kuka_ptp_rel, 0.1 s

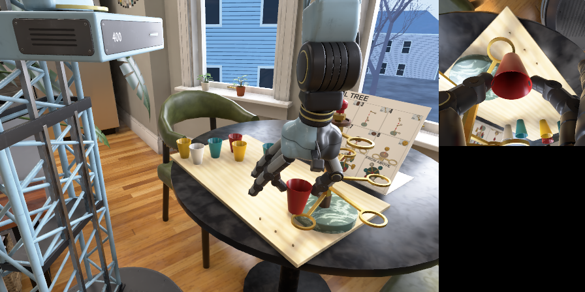R joints -2 53 -13 123 -105 -25 -77, 562 -4 171, -3 22 -98, -100 6 4, 50, tips 0 -38 175, 30 100 175, 0 35 178, -30 100 175. Torso joints 736. Base. Camera 452 -563 513, -11 91 -41, 99 12 -1

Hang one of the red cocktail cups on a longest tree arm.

PTP_REL {A1 -0.23, A2 0.26, A3 -0.46, A4 -0.67, A5 -0.71, A6 -0.52, A7 0.83}
GRIP(35.1)
